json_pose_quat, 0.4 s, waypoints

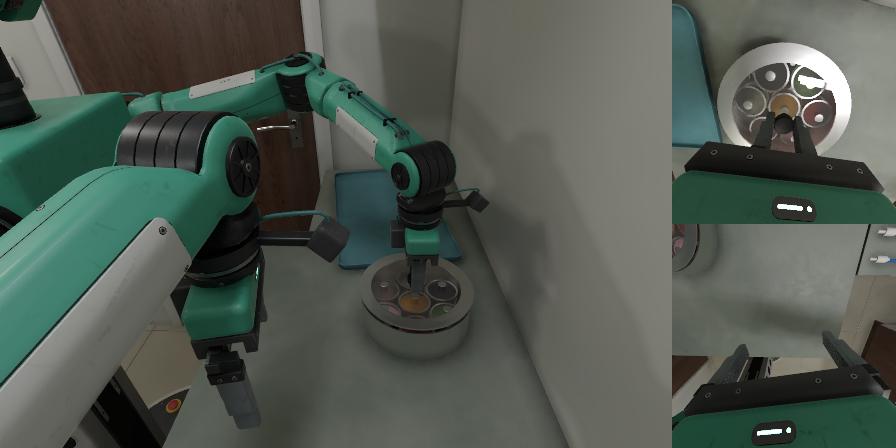R 376 -296 1077, 0 0 -100, 0 -100 0, 110. L 619 -74 947, 0 1 -100, -20 -98 -1, 27. Base. Camera 455 -540 1376, 6 84 -54, 99 -12 -8
{"right": {"position": [0.376, -0.296, 1.077], "rotation": [0.001, -1.000, 0.000, 0.001], "gripper": 0.110}, "left": {"position": [0.619, -0.074, 0.947], "rotation": [0.003, -0.995, 0.099, 0.000], "gripper": 0.027}, "base": [0.000, 0.000, 0.000]}

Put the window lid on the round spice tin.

{"left": {"position": [0.619, -0.074, 0.938], "gripper": 0.000}}
